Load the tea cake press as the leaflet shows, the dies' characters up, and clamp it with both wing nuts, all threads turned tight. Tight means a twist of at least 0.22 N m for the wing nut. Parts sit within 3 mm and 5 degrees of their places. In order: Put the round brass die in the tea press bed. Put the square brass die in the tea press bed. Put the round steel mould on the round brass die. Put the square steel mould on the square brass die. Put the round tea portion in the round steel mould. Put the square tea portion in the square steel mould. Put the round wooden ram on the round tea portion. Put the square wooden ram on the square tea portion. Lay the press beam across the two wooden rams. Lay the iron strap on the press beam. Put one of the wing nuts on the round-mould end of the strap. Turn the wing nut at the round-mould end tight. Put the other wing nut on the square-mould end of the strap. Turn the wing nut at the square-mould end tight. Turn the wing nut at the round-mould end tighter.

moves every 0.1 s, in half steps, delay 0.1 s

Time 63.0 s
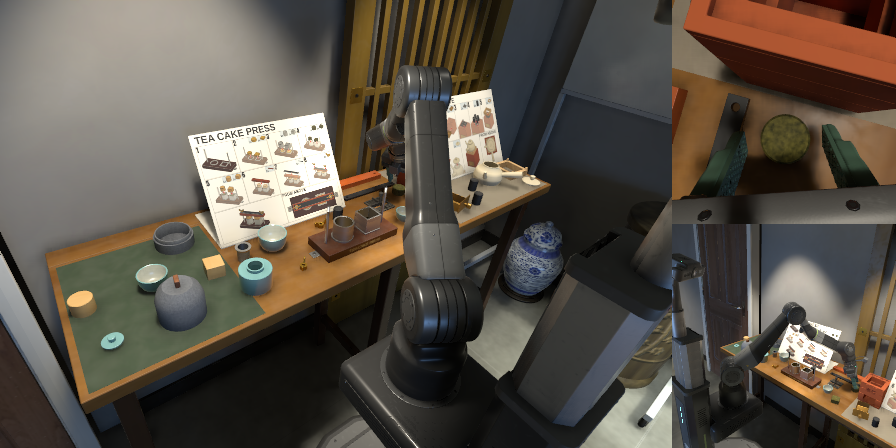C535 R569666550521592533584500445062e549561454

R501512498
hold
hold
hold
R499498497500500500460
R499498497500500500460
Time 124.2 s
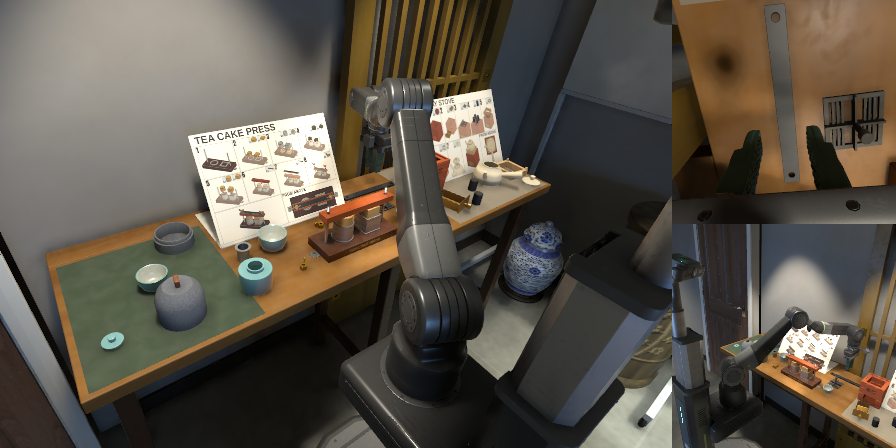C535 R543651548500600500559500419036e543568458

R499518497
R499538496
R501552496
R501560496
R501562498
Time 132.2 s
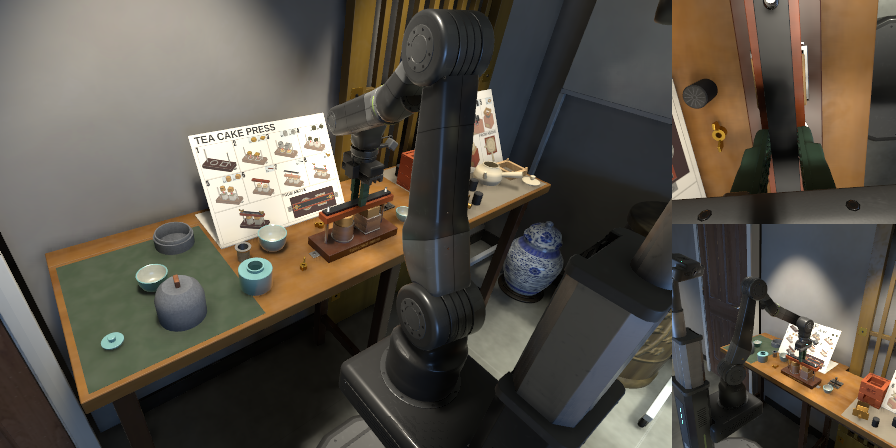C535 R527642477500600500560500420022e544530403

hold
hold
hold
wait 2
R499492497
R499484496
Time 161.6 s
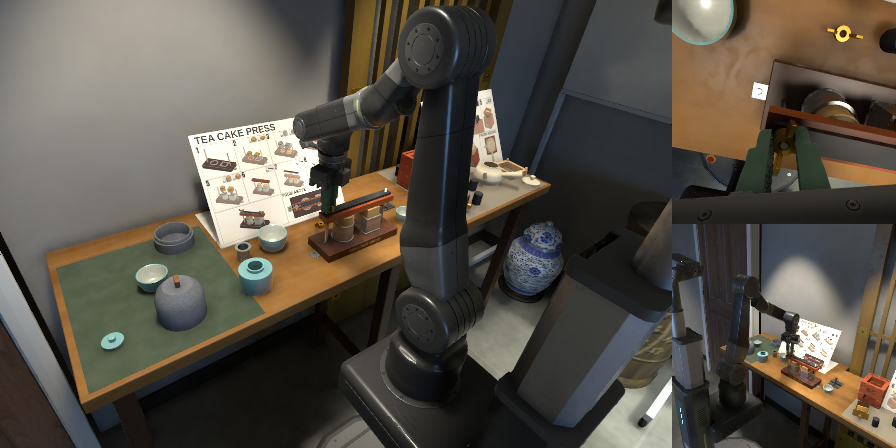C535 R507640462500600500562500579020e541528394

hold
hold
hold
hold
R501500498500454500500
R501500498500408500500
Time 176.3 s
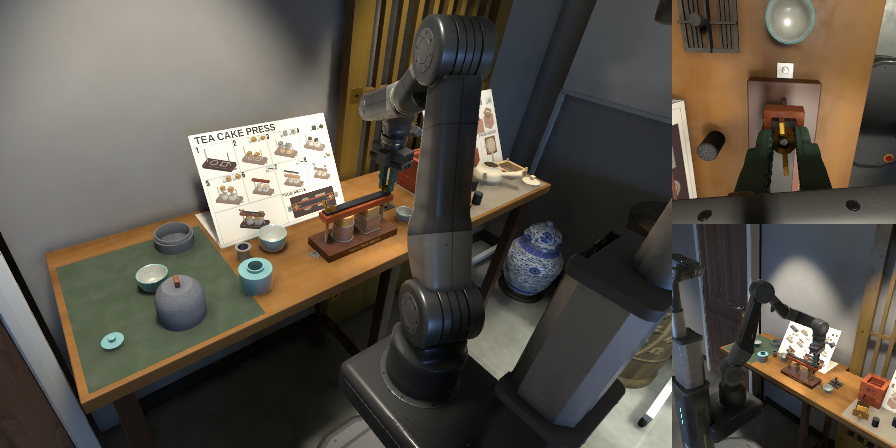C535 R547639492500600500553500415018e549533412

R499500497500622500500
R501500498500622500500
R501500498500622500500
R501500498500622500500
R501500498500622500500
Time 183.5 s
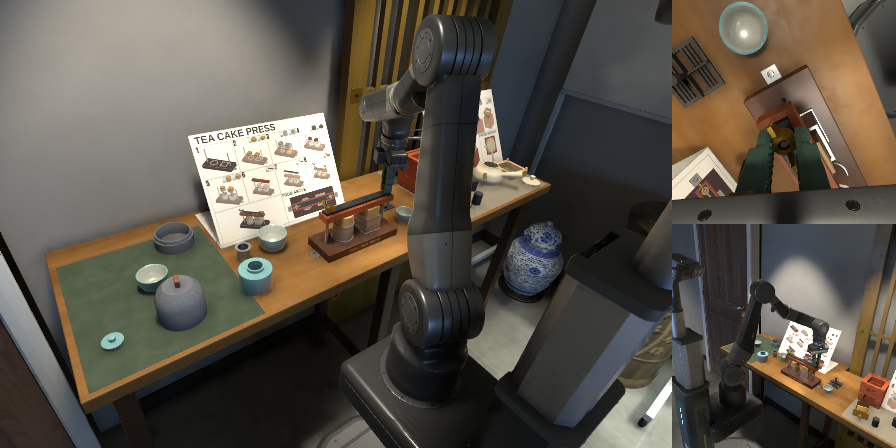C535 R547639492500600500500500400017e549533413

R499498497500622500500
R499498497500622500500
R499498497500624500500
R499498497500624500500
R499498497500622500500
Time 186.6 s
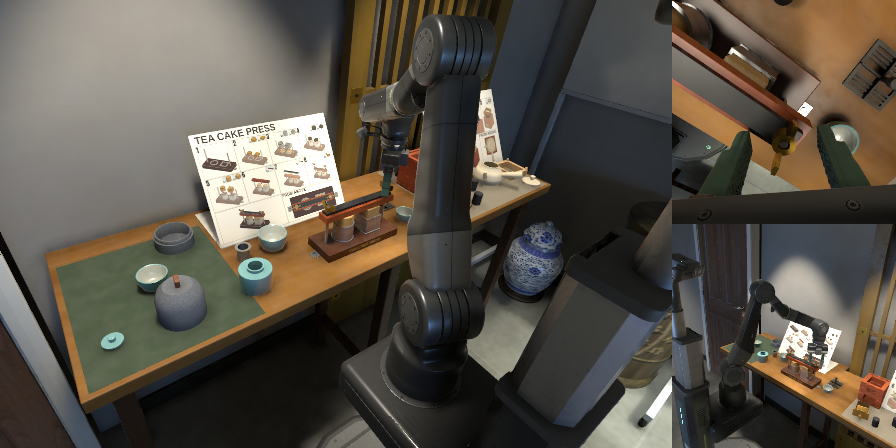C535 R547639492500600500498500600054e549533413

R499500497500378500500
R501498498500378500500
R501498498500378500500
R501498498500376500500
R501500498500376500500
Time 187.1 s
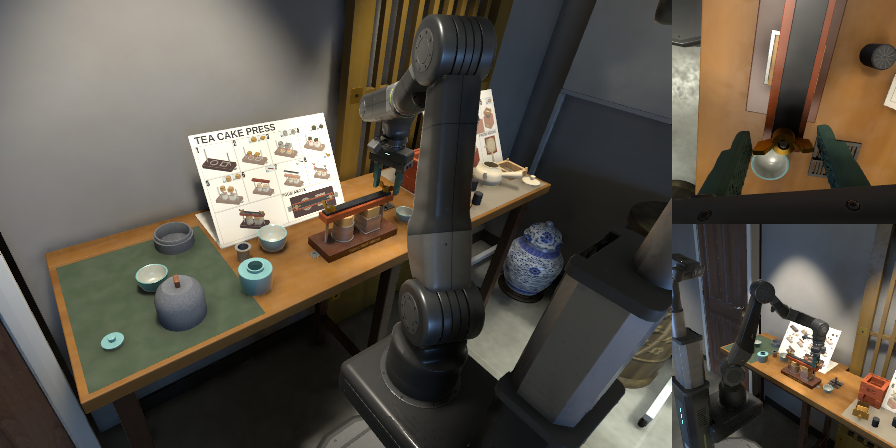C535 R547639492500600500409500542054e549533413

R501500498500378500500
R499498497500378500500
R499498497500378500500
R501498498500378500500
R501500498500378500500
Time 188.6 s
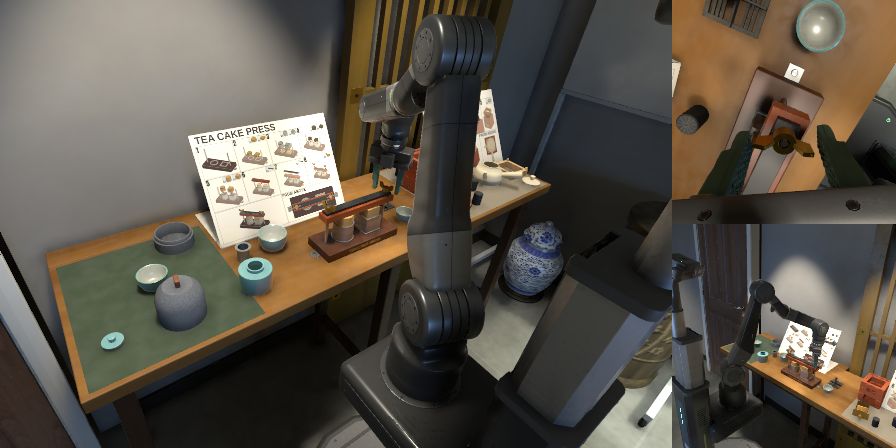C535 R547639492500600500598500480054e548533413

R498500499500472500460
R499500497500496500473
hold
hold
R499500497500508500500
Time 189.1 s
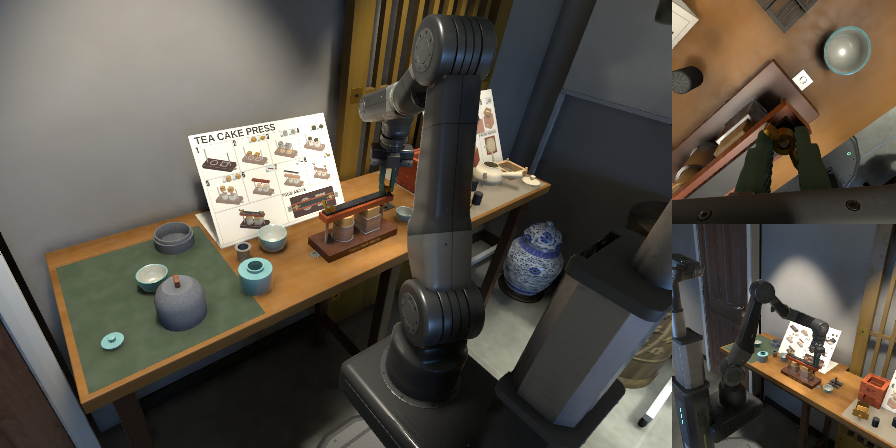C535 R547639492501600500600499501018e548533413

R499500497500550500500
R499500497500596500500
R499500497500618500500
R499500497500622500500
R499500497500622500500
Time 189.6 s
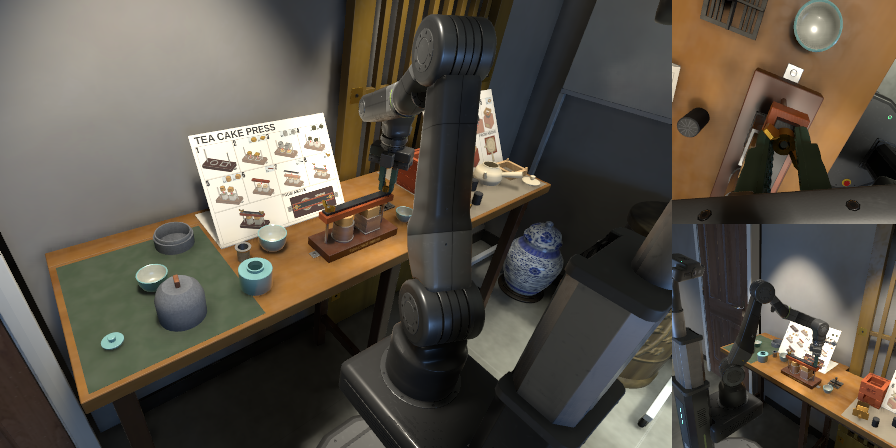C535 R547639492500600500578500438018e548533413

R499500497500622500500
R499500497500622500500
R499500497500622500500
R499500497500624500500
R499500497500624500500
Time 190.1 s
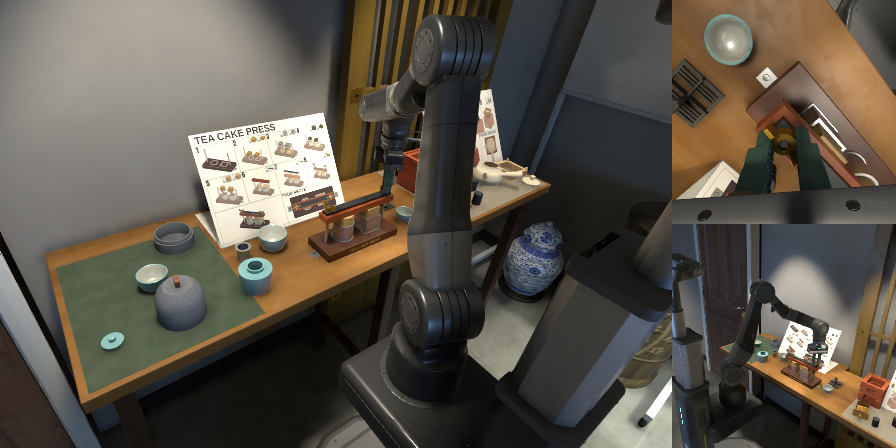C535 R547639492500600499478499402018e549533413

R499500497500622500500
R499500497500622500500
R498500499500622500500
R498500499500622500500
R498500499500622500500
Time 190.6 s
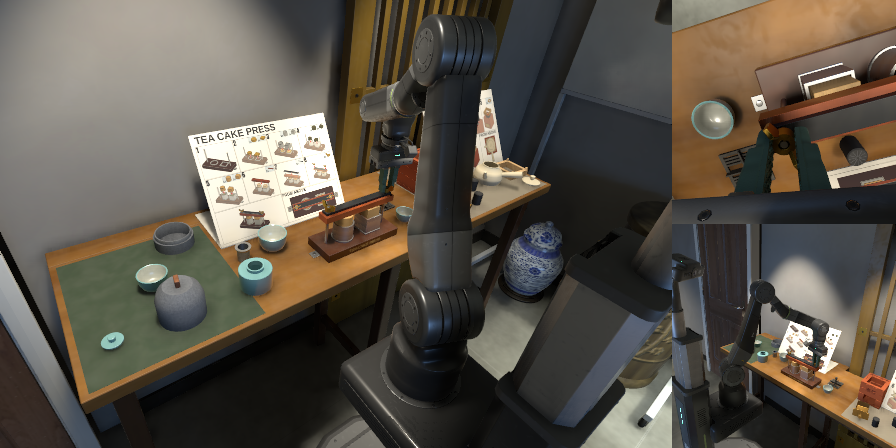C535 R547640492499600500402499478018e549533413

R498500499500622500500
R498500499500622500500
R498500499500622500500
R500500500500622500500
R501500498500622500500
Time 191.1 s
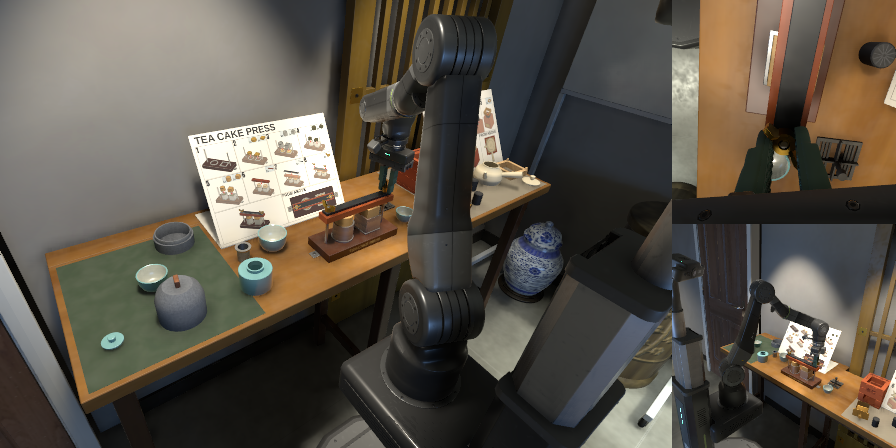C535 R547640492500600500438500578018e549533413

R501500498500624500500
R501500498500624500500
R501500498500622500500
R501500498500622500500
R501500498500622500500
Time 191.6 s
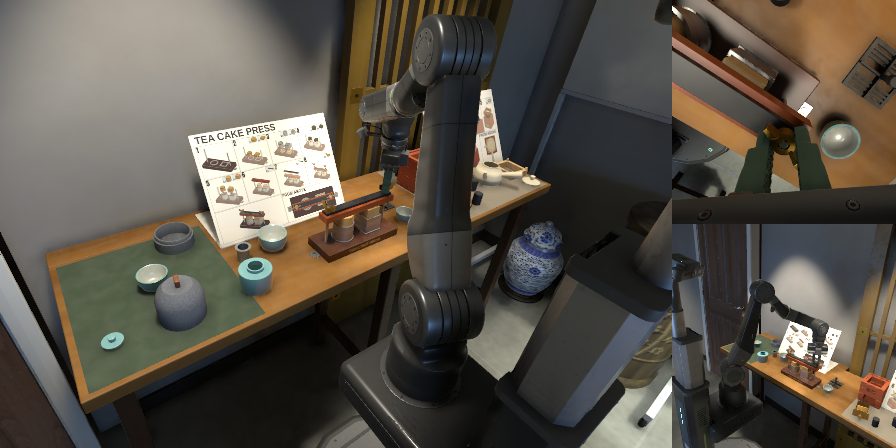C535 R547640492500600501544499590018e548533413

R499500497500614500537
R499500497500572500500
R499498497500528500500
hold
hold
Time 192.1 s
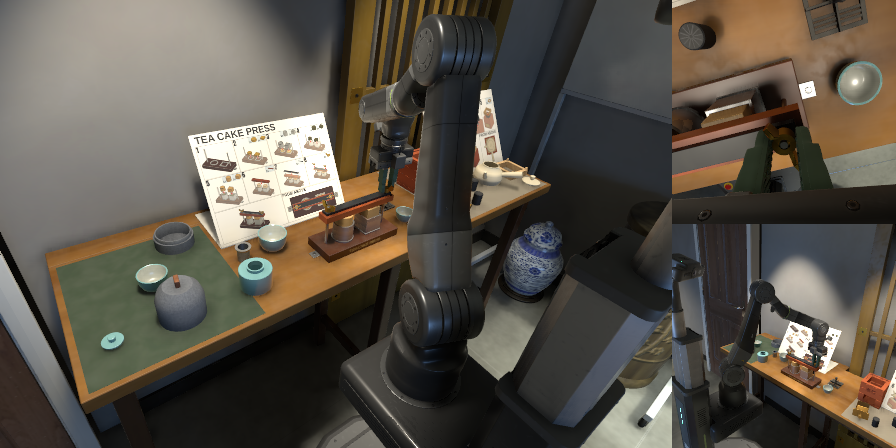C535 R547640492500600500590500544041e548533413

hold
R501500498
hold
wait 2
R501498498500450500500
R501498498500400500500
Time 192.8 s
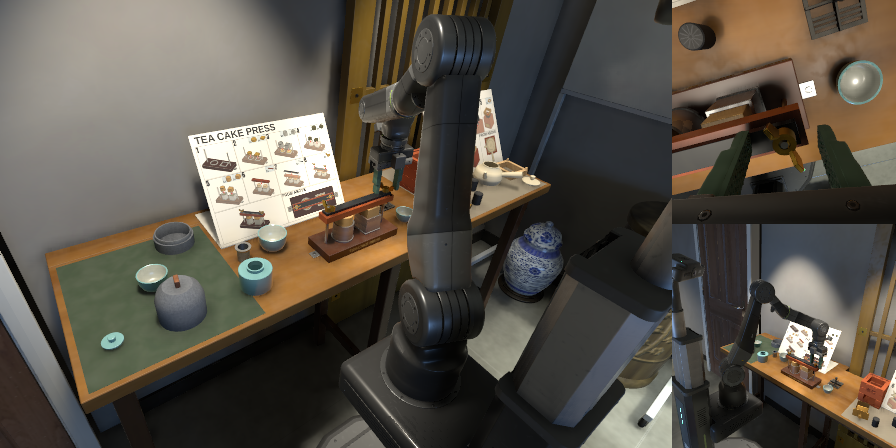C535 R547640492500600500588500547055e548533413

R501498498500380500500
R499498497500378500500
R499498497500378500500
R499498497500378500500
R501500498500378500500
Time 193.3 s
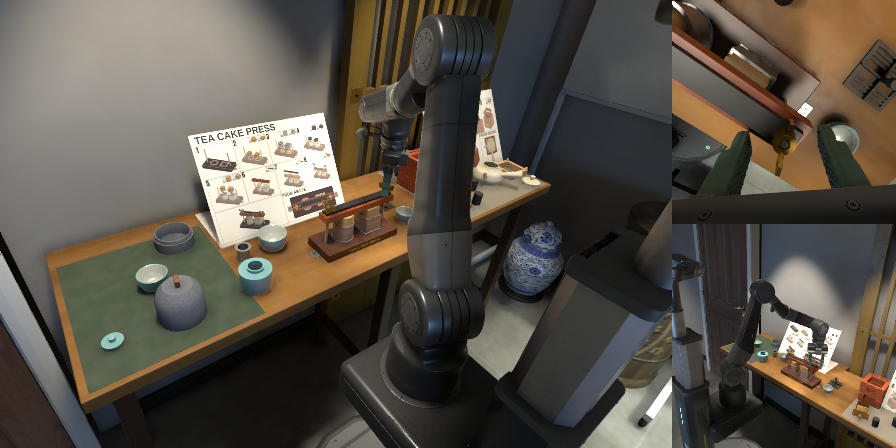C535 R547640492500600500498500600055e548533413

R501500498500376500500
R501500498500378500500
R499498497500378500500
R499498497500378500500
R500498500500378500500
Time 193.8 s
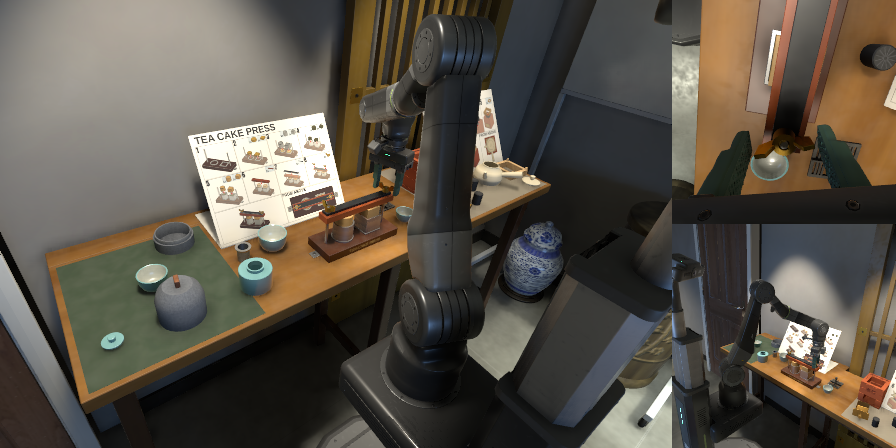C535 R547640492500600500409500541055e549533413

R500498500500378500500
R501498498500378500500
R499498496500378500500
R501500498500378500500
R501500498500378500500
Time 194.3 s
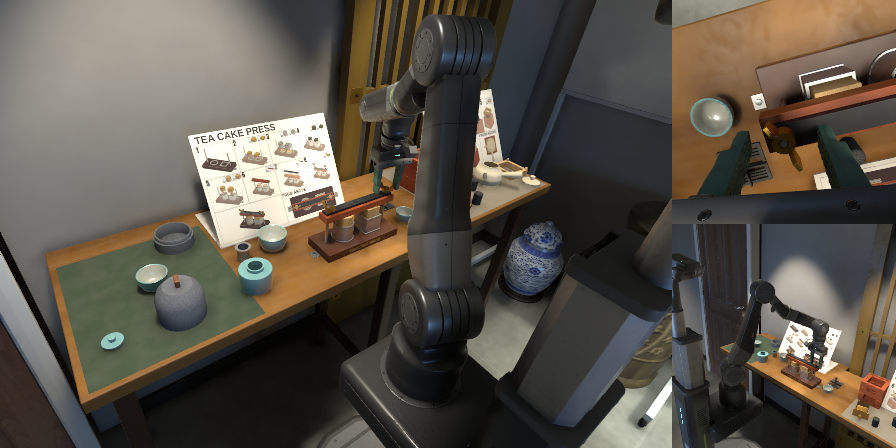C535 R547640492499600500423499436055e549533413

R501498498501378498500
R499498497501378498500
R499498497500378500500
R501500498500378500500
R501498498500378500500
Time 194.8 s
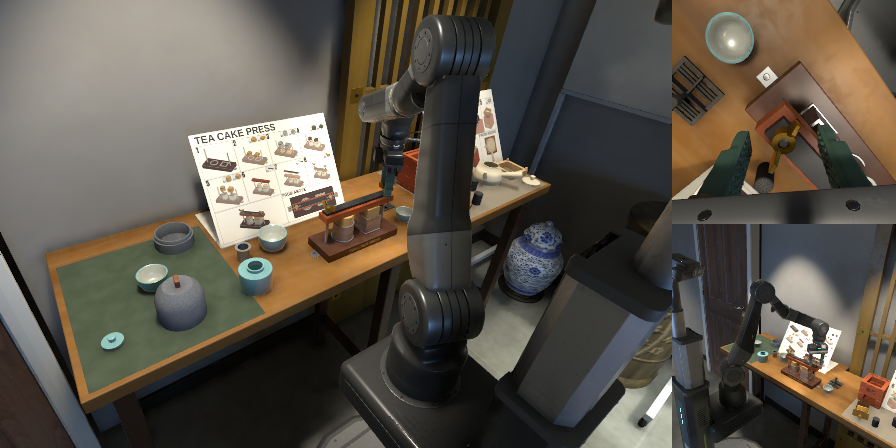C535 R547640492500600499525499403055e548533413

R499498497500376500500
R501498498500376500460
R501500498500378500460
R501500498500386500460
R499498497500428500500
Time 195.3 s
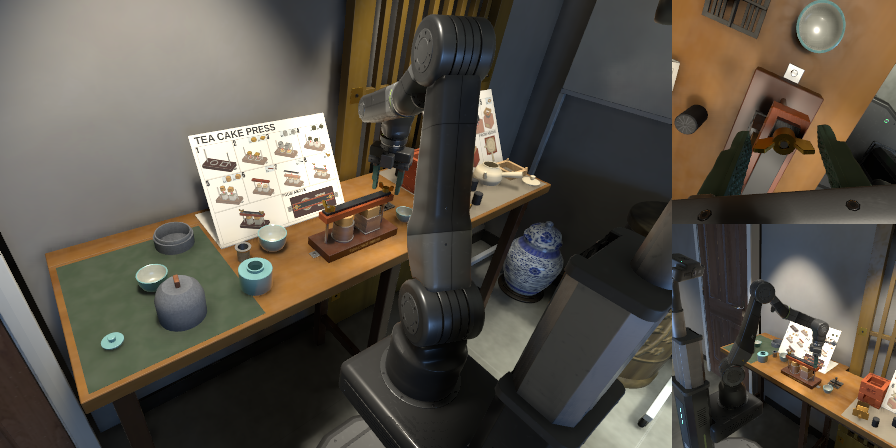C535 R547640492501600500598499481051e548533413

R499498497501474503460
R498498499501496503476
R500498500500500500500
hold
R500498500500510500500
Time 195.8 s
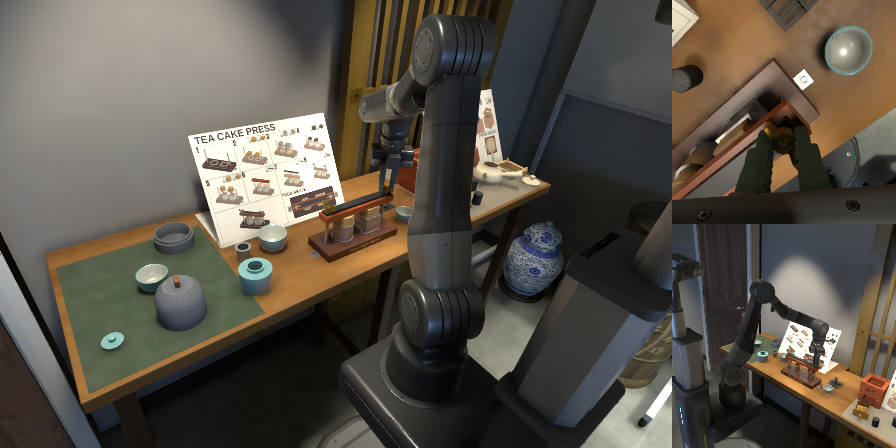C535 R547640492500600500600500503017e548533413

R500498500500552500500
R500498500500596500500
R500498500500618500500
R500498500500624500500
R501498498500624500500
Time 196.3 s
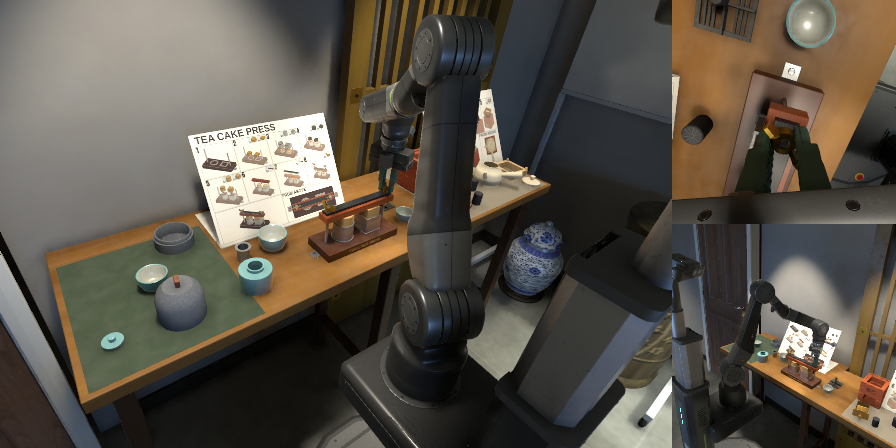C535 R547640492500600500572500430017e548533413

R501498498500624500500
R501498498500624500500
R501498498500622500500
R501498498498622499500
R501498498498622499500
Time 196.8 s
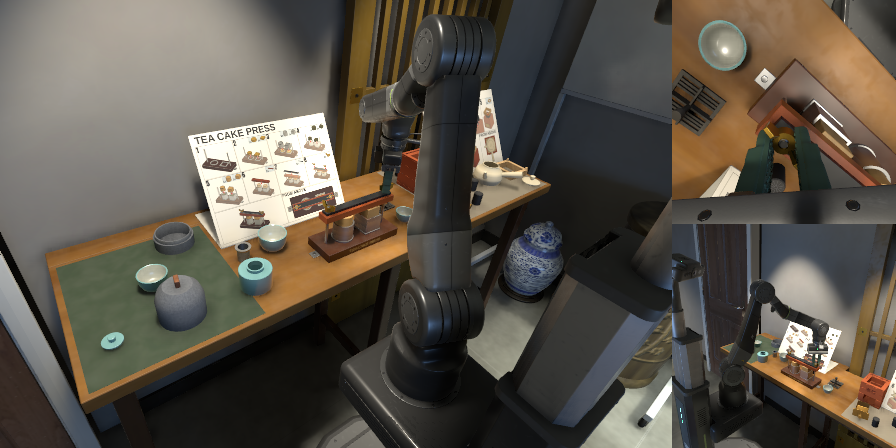C535 R547640492500600500467500405017e548533413

R501498498500624500500
R501498498500624500500
R499498497500622500500
R499498497500622500500
R499498497500622500500
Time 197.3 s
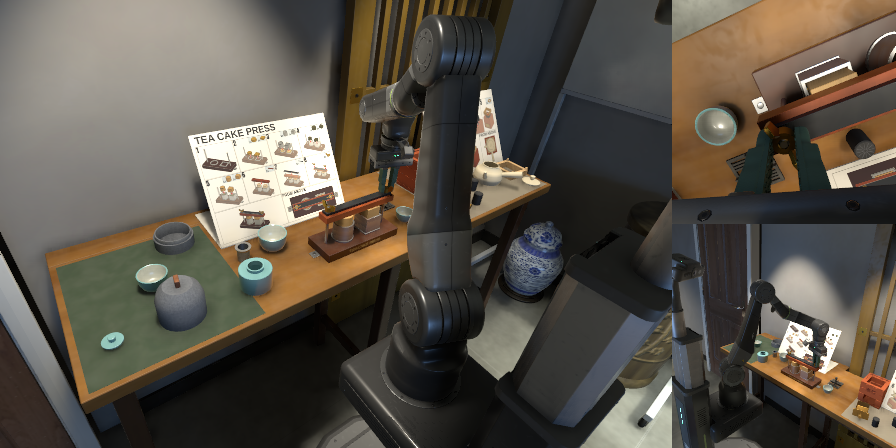C535 R547640492500600500401500489017e549533413

R499498497500622500500
R499498497500622500500
R499498497500622500500
R499498497500622500500
R499498497500622500500
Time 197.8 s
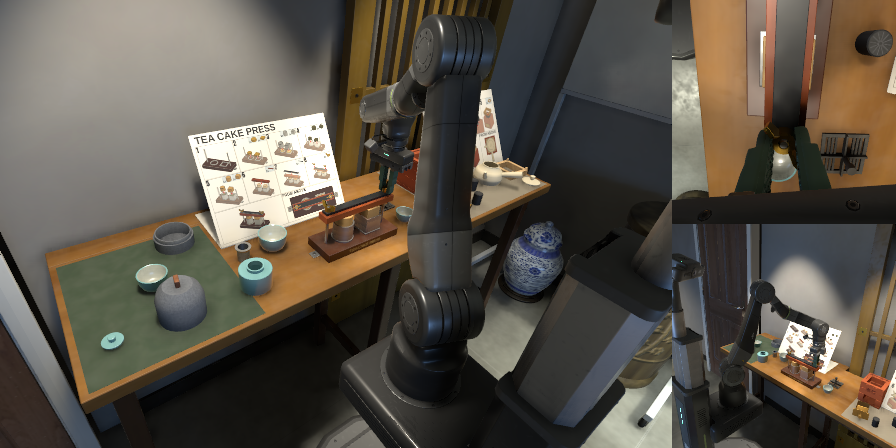C535 R547640492500600500447500585017e549533413

R499498497500624500500
R499498497500624500500
R499498497500622500500
R498498499500622500500
R498498499500622500500
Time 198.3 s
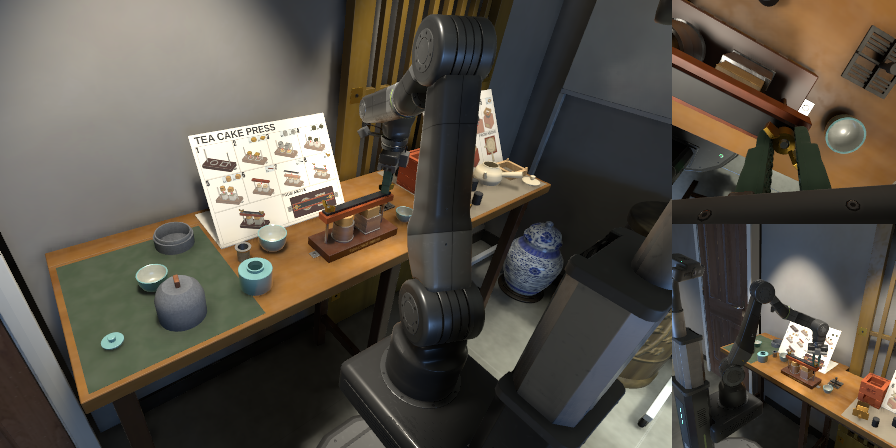C535 R547640492500600500554500584017e548533413

R498498499500614500537
R498498499500572500500
R498498499500528500500
hold
hold
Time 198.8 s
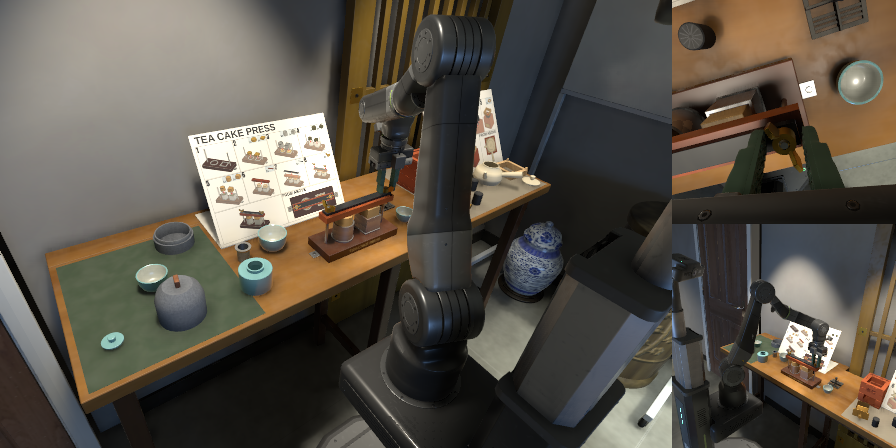C535 R547640492500600500590500544051e548533413

hold
hold
hold
R501500498502450501500
R501500498502400501500
R501498498500380500500
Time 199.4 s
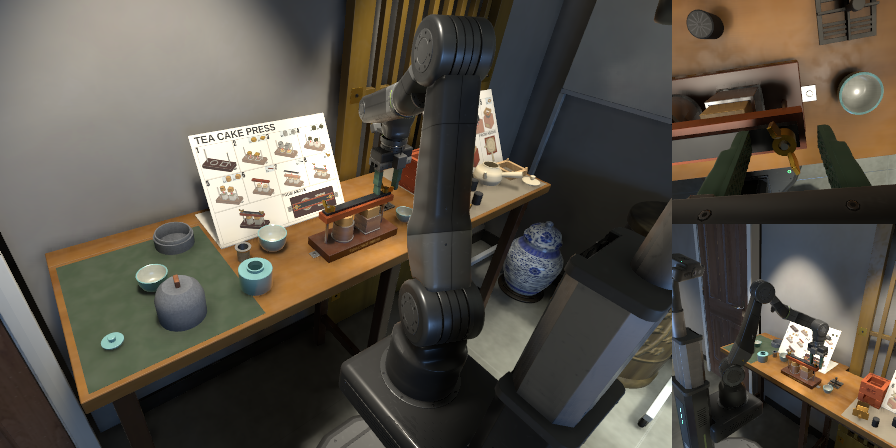C535 R547640492500600501569500572054e548533413

R499498497500380500500
R499498497500378500500
R501498498500378500500
R501498498500378500500
R501500498500378500500
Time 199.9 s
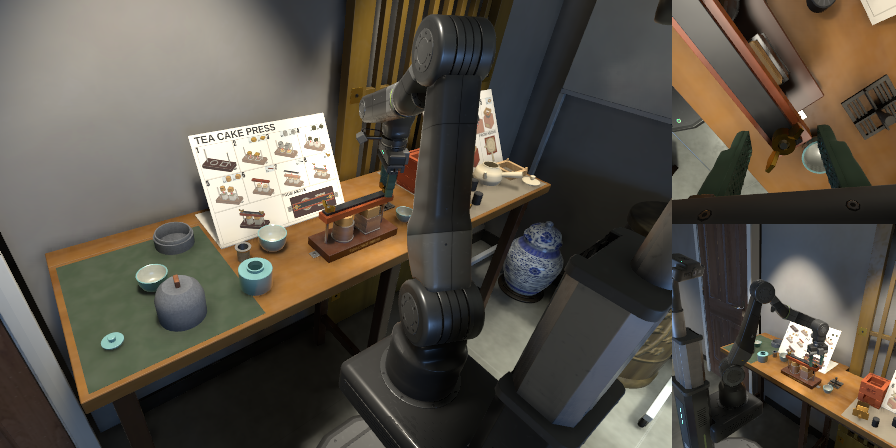C535 R547640492500600500465500594054e549533413

R499500497500378500500
R499498497500380500500
R501498498500380500500
R501498498500378500500
R501500498500378500500
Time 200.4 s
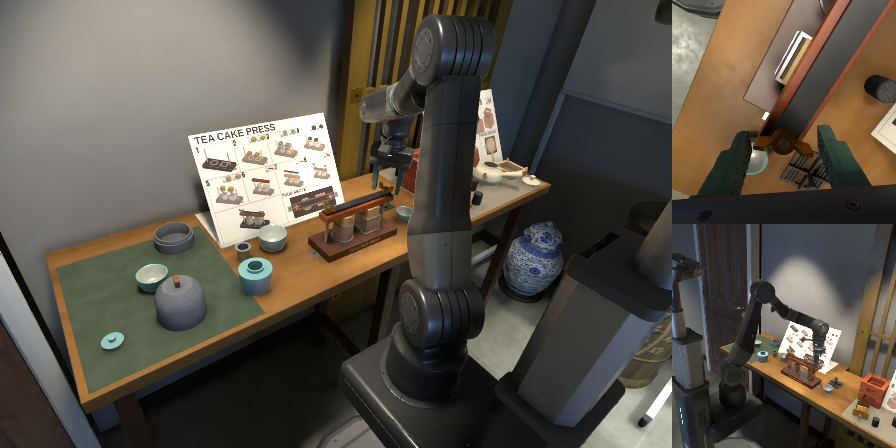C535 R547640492500600500401500510054e549533413

R499498497500378500500
R501498498500378500500
R501498498500378500500
R501500498500380500500
R499500497500380500500
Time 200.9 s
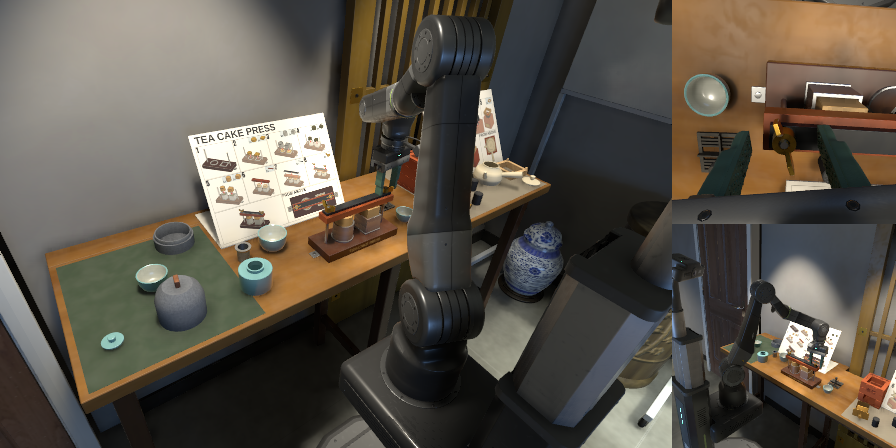C535 R547640492500600499447499415054e548533413

R499498497500378500500
R501498498500378500500
R501498498502378501500
R501498498502378501500
R499498497500380500500
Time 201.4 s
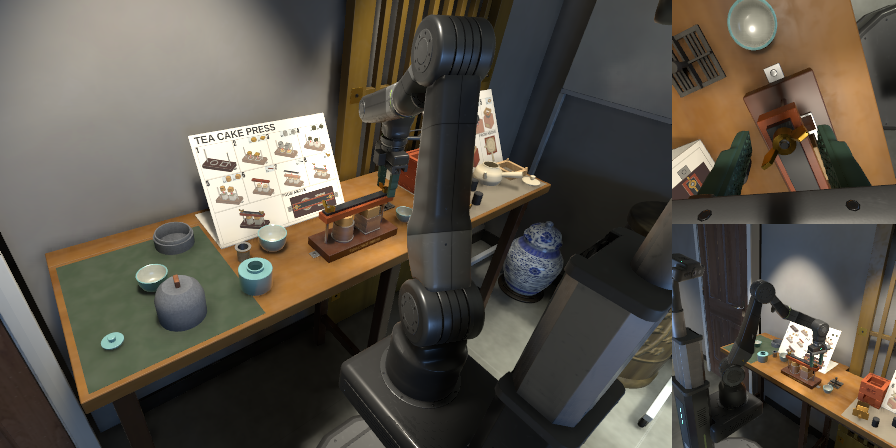C535 R547640492500600500554500416054e548533413

R499500497500380500460
R501500498500378500460
R501498498500386500460
R501498498500428500500
R498498499502472501490
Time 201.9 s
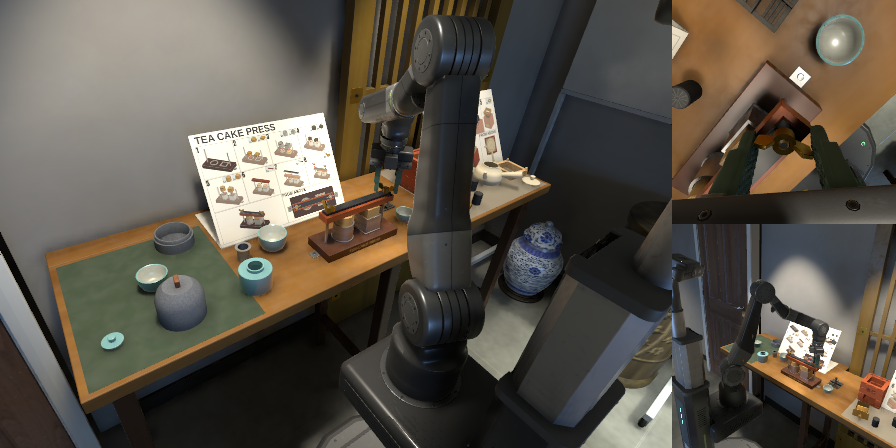C535 R547640492501600500600499497043e548533413

R498498499502496501490
R499498497500508500490
R499498497500548500500
R499498497500592500500
R501498498500614500500
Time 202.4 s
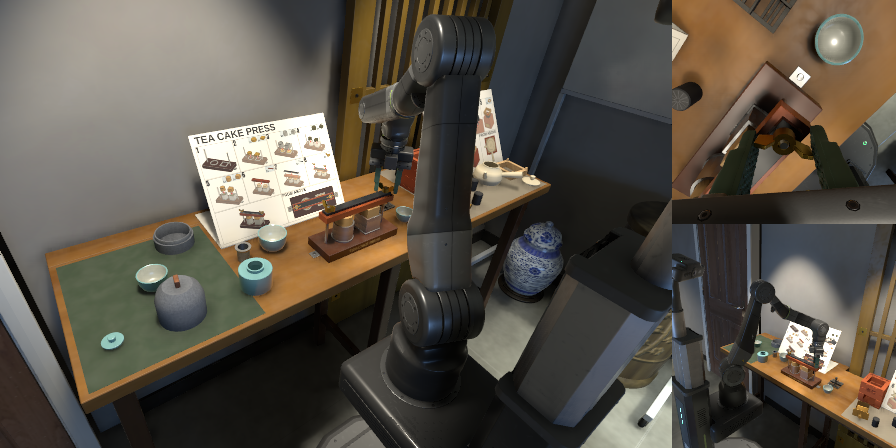C535 R547640492501600500594500465043e548533413

R501498498500610500500
R501498498500570500500
R499498497500526500500
hold
hold
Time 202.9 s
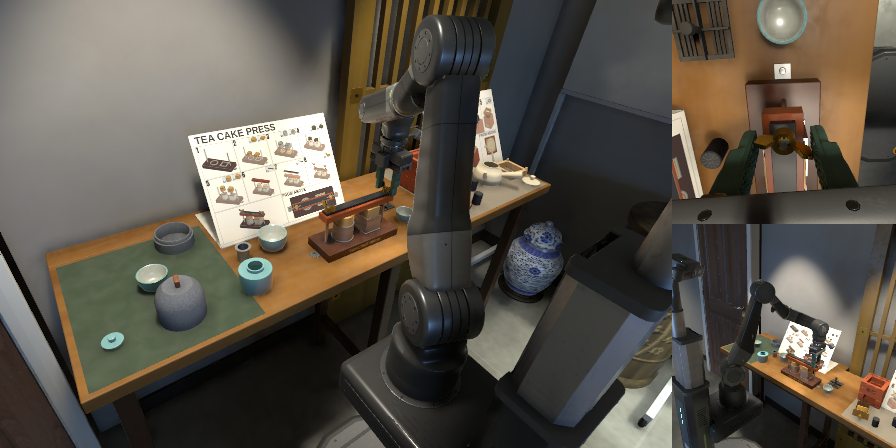C535 R547640492500600500564500423043e548533413

R499498497500546500500
R501498498500590500500
R501498498500608500500
R501498498500610500500
R499498497500612500500
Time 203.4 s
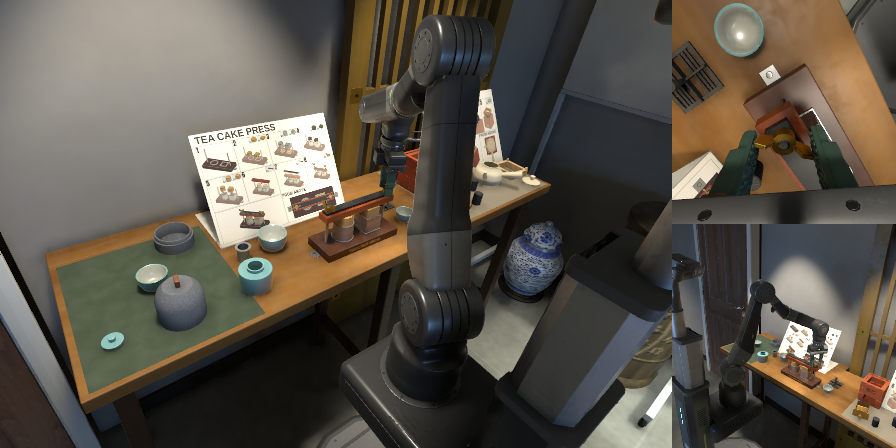C535 R547640492500600500497500400043e548533413

R499498497500604500500
R499498497500566500500
hold
hold
hold
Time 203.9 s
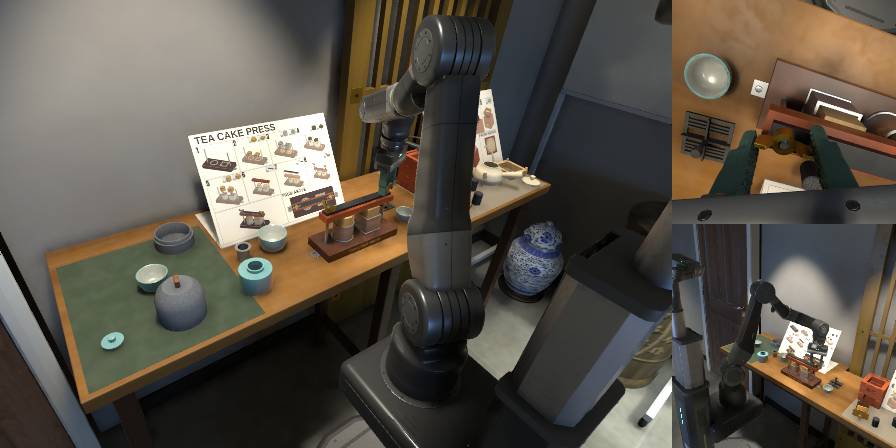C535 R547640492500600500450500414043e548533413

hold
R501498498500530500500
R501498498500560500500
R499498497500574500500
R499498497500568500500
R499498497500544500500
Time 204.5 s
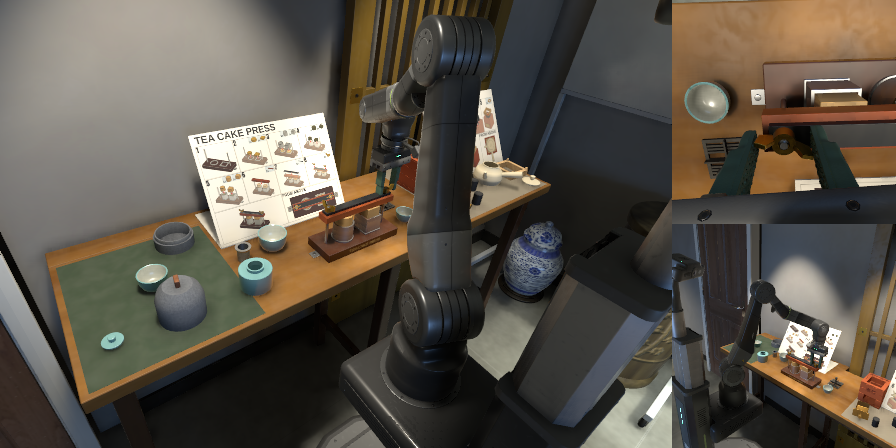C535 R547640492500600500416499445043e548533413

hold
hold
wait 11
R499498497500508500500
R499498497500542500500
R499498497500580500500
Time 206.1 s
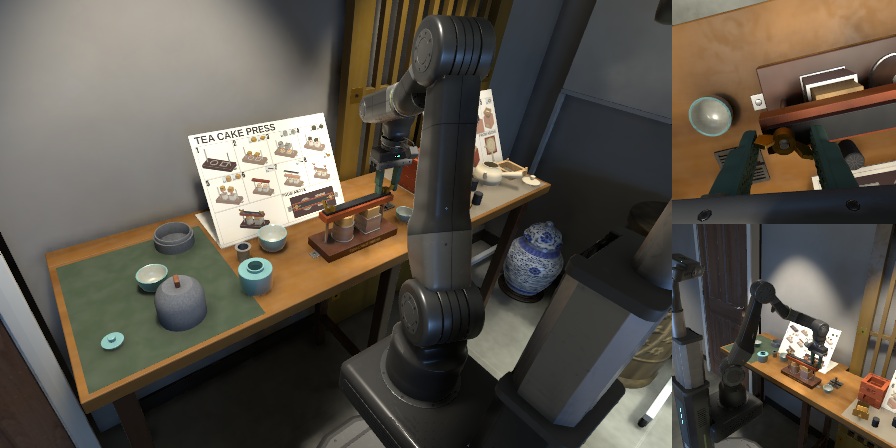C535 R547640492500600500410499456043e548533413

R499498497500598500500
R499498497500596500500
R499498497500562500500
hold
hold
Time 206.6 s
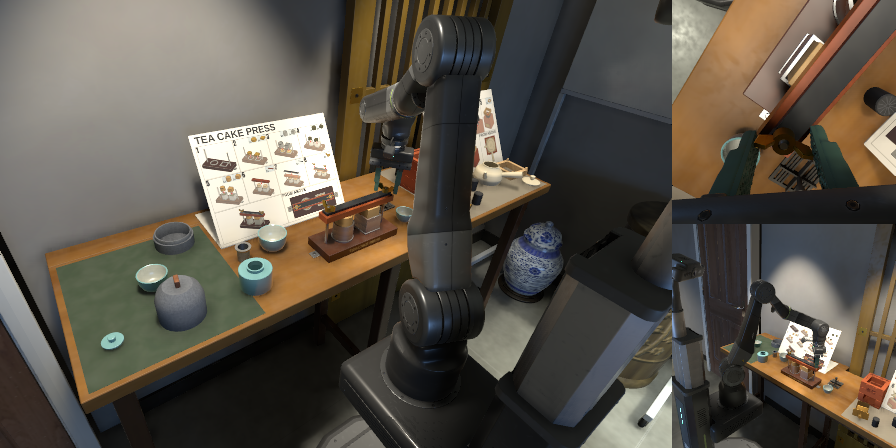C535 R547640492499600500403499523043e549533413

R499498497500502500500
hold
hold
hold
hold
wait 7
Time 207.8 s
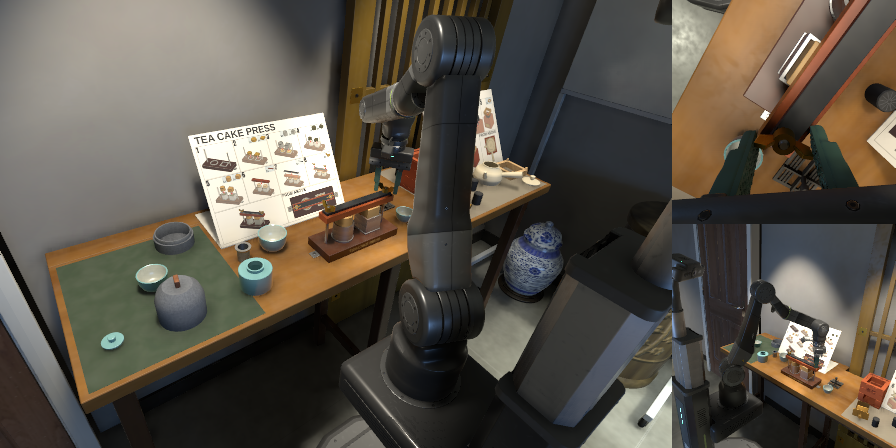C535 R547640492500600500403500523043e548533413

hold
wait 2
R499498497500532500500
R499498497500564500500
R499498497500578500500
R499496497500576500500
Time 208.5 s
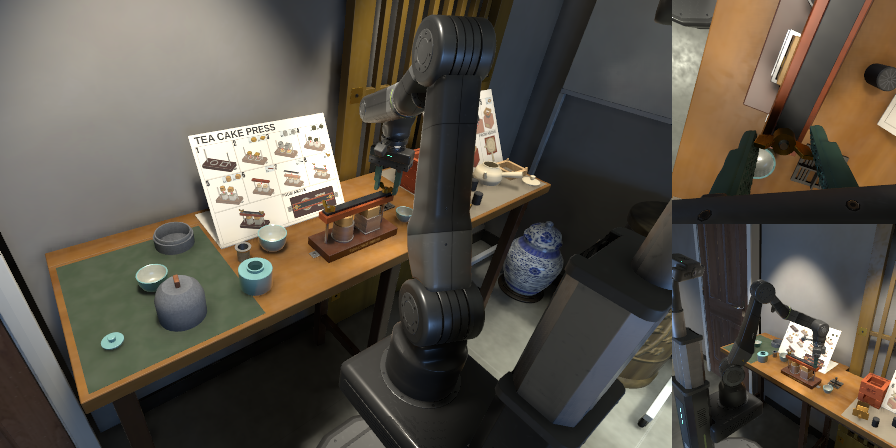C535 R547640492499600500417500556043e549533413

R499496497500550500500
hold
hold
hold
hold
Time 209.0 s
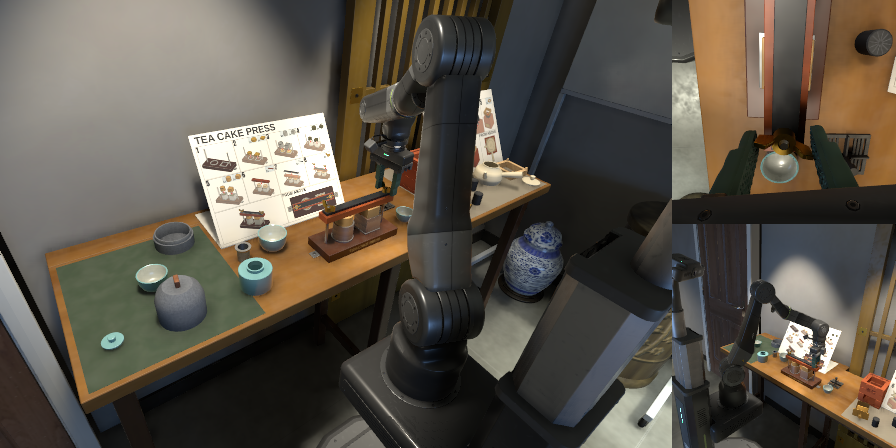C535 R547640492499600500430500572043e549533413

hold
hold
hold
hold
hold
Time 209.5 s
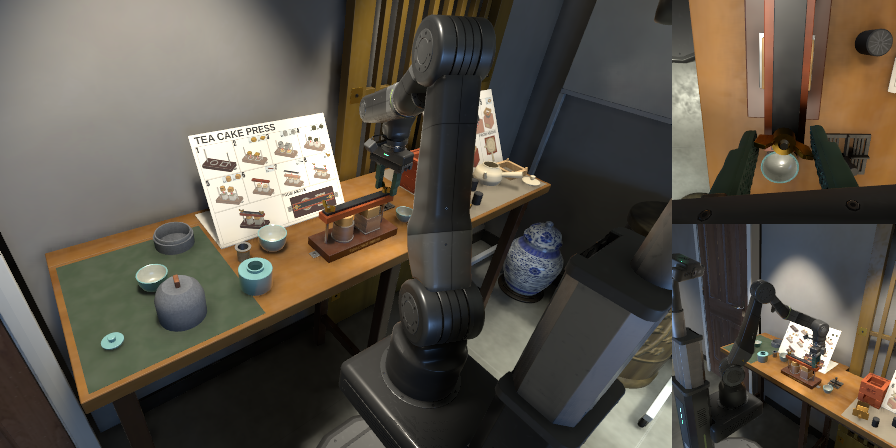C535 R547640492499600500430500572043e549533413

hold
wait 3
R499498497500506500500
R499498497500526500500
R499498497502544501500
R499498497502534501500
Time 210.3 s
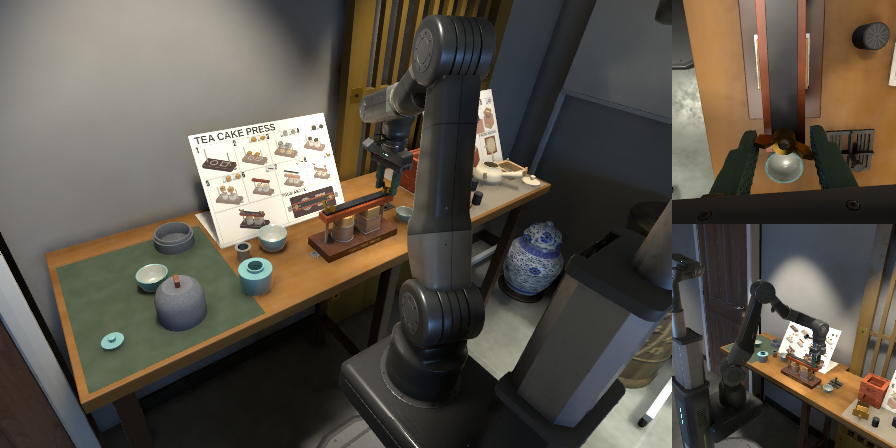C535 R547640492499600500442500581043e549533413

R499498497500516500500
hold
hold
hold
hold
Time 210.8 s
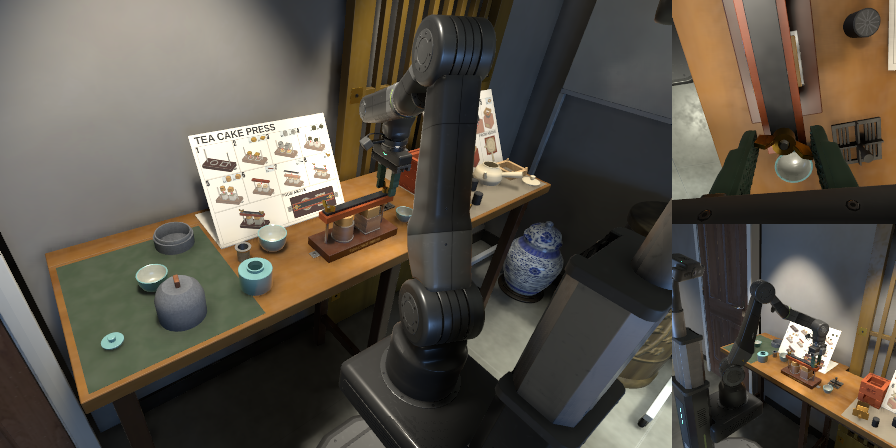C535 R547640492499600500447500585043e548533413

hold
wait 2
R501498498500524500500
R501498498500542500500
R501498498500534500500
hold
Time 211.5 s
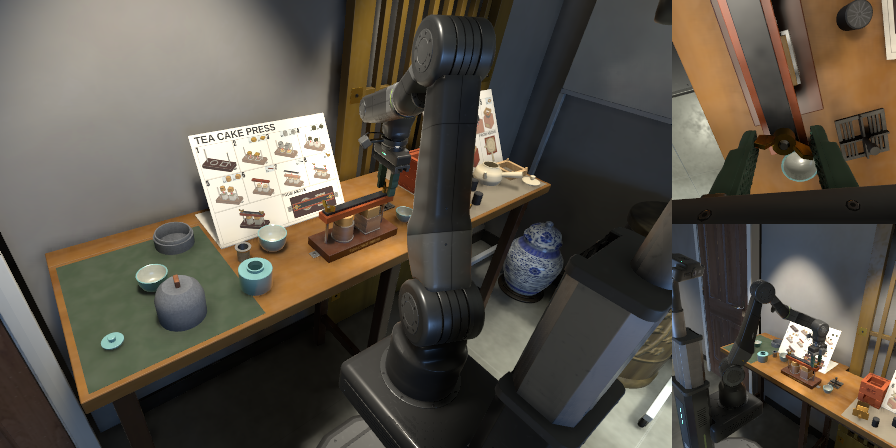C535 R547640492499600500462500592043e549533413

hold
hold
hold
hold
hold
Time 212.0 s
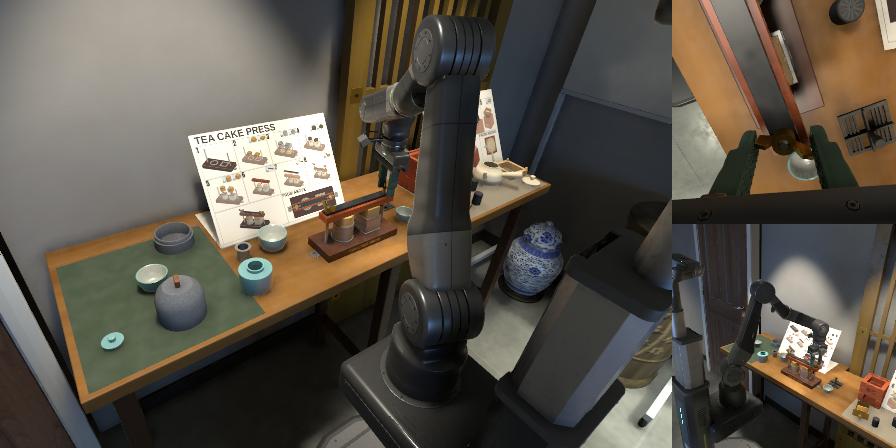C535 R547640492499600500464500593043e549533413

hold
hold
hold
R501498498501502498510
R501498498503502499503
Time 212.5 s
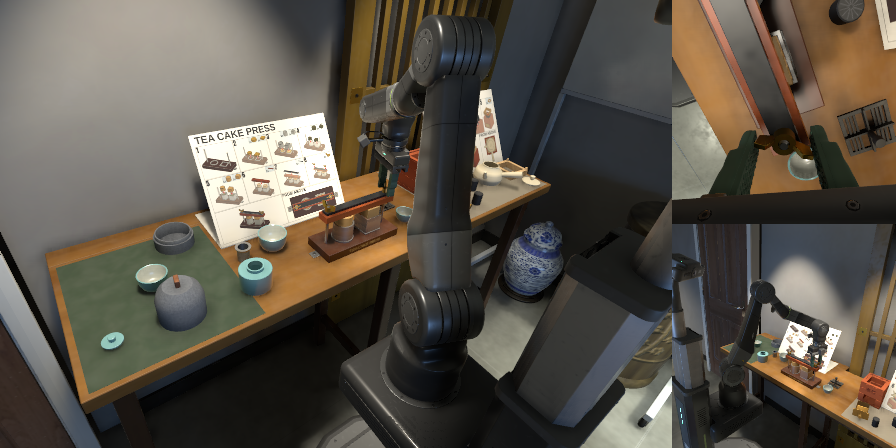C535 R547640492499600500464500593043e548533413

hold
hold
R499498497500502500500
hold
hold
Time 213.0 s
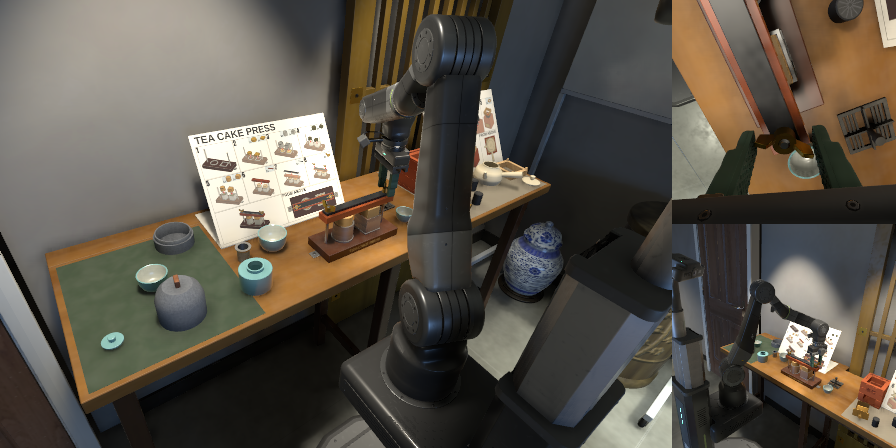C535 R547640492500600500465500594046e548533413

hold
hold
hold
hold
hold
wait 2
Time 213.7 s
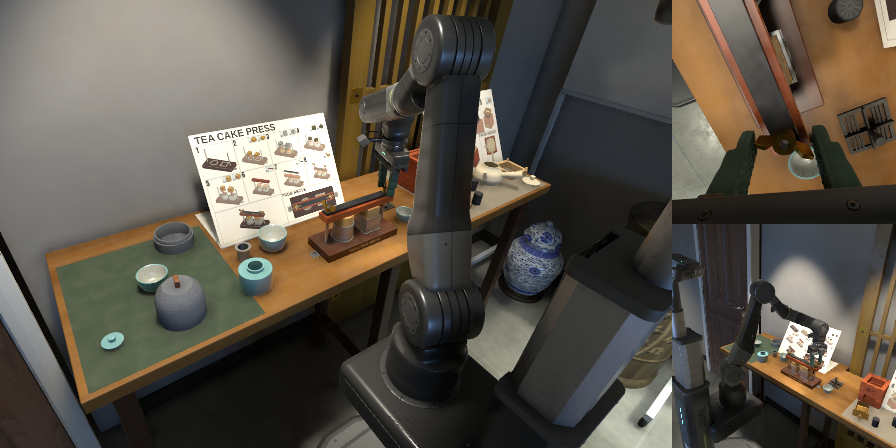C535 R547640492500600500465500594046e548533413

hold
hold
hold
hold
hold
hold
